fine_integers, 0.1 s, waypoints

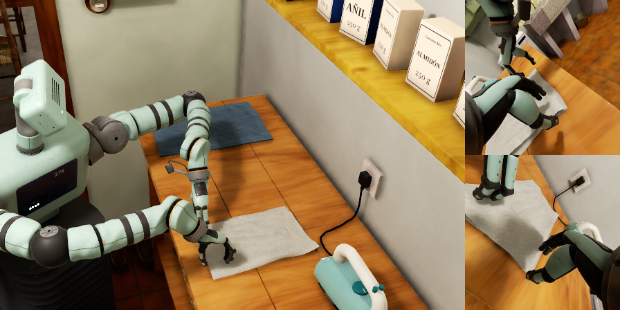R 594 183 902, 15 -9 -98, 52 85 1, 46, tips 13 10 105, 17 68 105, 4 69 105. L 453 268 901, -1 -2 -100, -85 53 0, 46, tips 13 -10 104, 17 -69 105, 3 -68 105. Camera 1198 -520 1924, -50 63 -59, 76 64 4
59395,18305,90180,8104,28591,-626,4554,1305,1041,10490,1734,6834,10540,359,6877,10529,45262,26830,90099,15090,-27376,159,4573,1274,-1024,10413,1745,-6870,10527,321,-6845,10512

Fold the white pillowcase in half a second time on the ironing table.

59887,18500,90200,8236,28176,-533,4530,1313,1052,10492,1790,6899,10561,366,6873,10527,45922,26962,90213,15108,-27440,197,4657,1271,-1039,10413,1736,-6910,10526,330,-6879,10620
